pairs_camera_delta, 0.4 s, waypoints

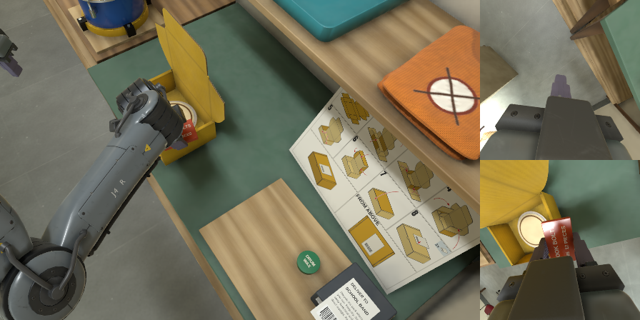R -150 -62 851, 14 20 97, 37 90 -24, 49. L -611 -244 975, 4 37 93, 97 20 -12, 0. Base. Camera 1638, -1 -50 -87

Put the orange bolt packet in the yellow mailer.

R: position x=-61 y=-105 z=+82 rotation rx=-6.7 ry=+3.0 rz=+0.0 grip=-4 | L: position x=+0 y=+0 z=+0 | base forward=+0 left=+0 turn_left=+0.0
